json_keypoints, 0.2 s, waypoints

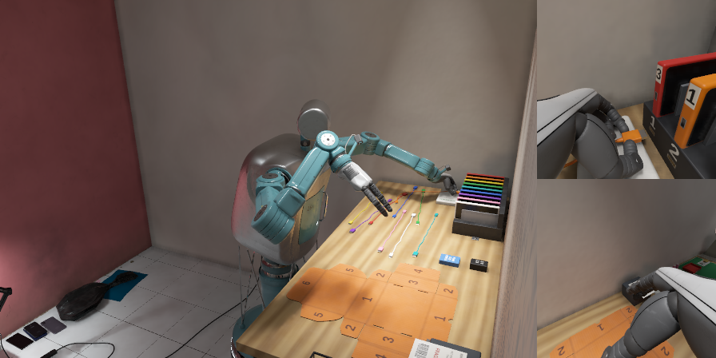R 505 -297 313, 51 35 -79, 57 -83 0, 96, tips 15 -12 123, 21 106 124, 4 106 125. L 616 607 18, 62 0 -79, 0 -100 0, 5, tips 17 -32 106, 18 -59 108, 6 -44 67. Base. Camera 807 -1431 804, -47 81 -34, 87 49 -5
{"right": {"points": [443.7, -339.1, 407.7, 471.9, -249.4, 313.2, 537.5, -345.1, 313.2], "thumb": [15.0, -12.0, 123.1], "index": [21.2, 105.7, 124.2], "middle": [4.1, 106.4, 125.3]}, "left": {"points": [541.7, 606.6, 112.4, 615.7, 594.5, 17.9, 615.7, 619.3, 17.9], "thumb": [17.5, -31.7, 106.1], "index": [18.2, -59.1, 107.7], "middle": [6.5, -43.9, 67.4]}, "base": [0.0, 0.0, 0.000]}

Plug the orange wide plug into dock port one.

{"right": {"points": [443.5, -339.8, 407.5, 471.4, -249.8, 313.2, 537.1, -345.4, 312.8], "index": [21.2, 105.6, 124.3], "middle": [4.0, 106.3, 125.3]}, "left": {"points": [541.4, 606.0, 112.6, 615.3, 595.0, 18.1, 615.3, 617.5, 18.1], "thumb": [17.1, -32.9, 105.5], "index": [18.4, -56.3, 106.1], "middle": [6.5, -43.9, 67.6]}}
